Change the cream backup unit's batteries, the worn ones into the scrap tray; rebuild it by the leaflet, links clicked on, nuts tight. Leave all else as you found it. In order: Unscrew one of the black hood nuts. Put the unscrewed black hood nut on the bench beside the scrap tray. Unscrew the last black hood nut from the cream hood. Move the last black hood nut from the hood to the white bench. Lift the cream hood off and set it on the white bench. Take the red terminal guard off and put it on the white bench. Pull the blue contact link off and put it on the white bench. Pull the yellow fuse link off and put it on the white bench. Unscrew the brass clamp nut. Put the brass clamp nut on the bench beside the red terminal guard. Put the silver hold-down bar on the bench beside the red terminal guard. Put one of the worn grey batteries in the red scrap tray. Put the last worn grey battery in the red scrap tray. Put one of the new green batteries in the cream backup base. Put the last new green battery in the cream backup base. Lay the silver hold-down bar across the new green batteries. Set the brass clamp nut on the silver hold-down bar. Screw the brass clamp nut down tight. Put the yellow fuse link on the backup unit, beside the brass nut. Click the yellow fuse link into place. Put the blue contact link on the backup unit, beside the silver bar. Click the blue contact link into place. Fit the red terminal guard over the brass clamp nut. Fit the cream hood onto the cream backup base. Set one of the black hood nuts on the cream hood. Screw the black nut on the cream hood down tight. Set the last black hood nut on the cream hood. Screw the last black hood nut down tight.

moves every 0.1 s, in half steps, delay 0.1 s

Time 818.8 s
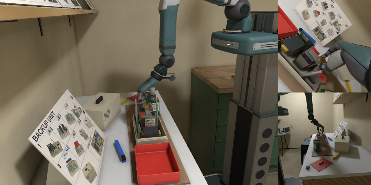C521 R503613501500600502405500470009t515530624i515564625m506544570e541473516

Rm500500497
hold
R500498500m500500497
R500494500
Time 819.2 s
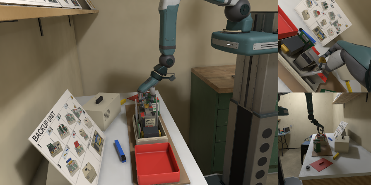C521 R503613501500600502405500470009t515530624i515564625m507544567e541473516

R500490502498502502500m500500497
R500490502
R500492500500500500500
R500496500m500501499
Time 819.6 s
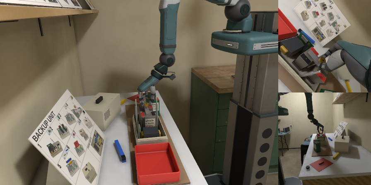C521 R503612502499600502404499471009t515530624i515564625m507544563e542472516

hold
hold
R500482500
R500464506500502500500
